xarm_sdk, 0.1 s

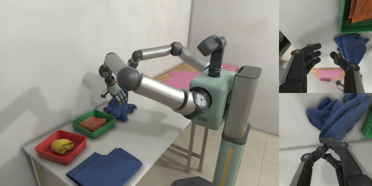R 698 -13 182, 37 -3 -93, 8 100 0, 0, tips 0 0 143, 23 -6 141, 0 16 150, -23 -12 140. L 533 241 226, -6 -37 -93, 98 -18 0, 25, tips 0 22 145, 23 -20 146, 0 -21 146, -23 -20 146. Base. Camera -181 1050 764, 52 -75 -41, -82 -57 0
right.set_servo_cartesian([697.9, -12.6, 181.8, -179.9, 21.9, 175.4])
right.set_gripper_position(0)
right.move_thumb(0.0, 0.4, 142.9)
right.move_index(23.0, -6.1, 141.4)
right.move_middle(0.0, 16.4, 149.9)
right.move_ring(-23.0, -11.9, 139.9)
left.set_servo_cartesian([533.5, 241.5, 225.6, 179.8, 21.9, 79.5])
left.set_gripper_position(169)
left.move_thumb(0.0, 22.2, 144.6)
left.move_index(23.0, -20.3, 146.4)
left.move_middle(0.0, -20.5, 146.4)
left.move_ring(-23.0, -20.3, 146.5)
base.move(0.0, 0.0, 0.0)

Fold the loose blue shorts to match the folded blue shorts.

right.set_servo_cartesian([683.4, -20.8, 211.2, -179.8, 23.9, 175.9])
right.move_thumb(0.0, 19.7, 129.8)
right.move_index(23.0, -8.5, 140.3)
right.move_middle(0.0, -8.5, 140.3)
right.move_ring(-23.0, -11.8, 139.9)
left.set_servo_cartesian([533.2, 241.5, 225.6, 179.8, 21.9, 79.5])
left.set_gripper_position(167)
left.move_thumb(0.0, 22.4, 144.6)
left.move_index(23.0, -20.4, 146.3)
left.move_middle(0.0, -20.9, 146.5)
left.move_ring(-23.0, -20.4, 146.4)
base.move(0.0, -0.1, 0.0)
